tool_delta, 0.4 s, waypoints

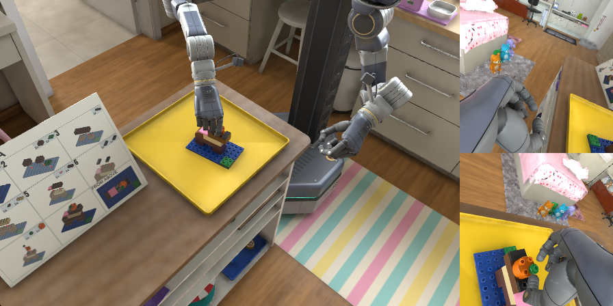R -24 810 769, -1 100 -4, 24 -4 -97, 12, tips 18 27 106, 17 66 108, 6 43 70, -10 40 61, -22 40 55. L 256 750 663, -81 58 10, 13 1 99, 4, tips 17 -33 106, 18 -61 108, 7 -43 74, -10 -41 66, -22 -40 59. Base. Camera 916, 2 77 64, 100 -3 0

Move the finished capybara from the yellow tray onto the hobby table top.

R500502456500500500501t499500500i500500500m500500503r500500505l501498504 L500500500500500500499t500500500i501500499m500500500r500500500l501500500 B500500500
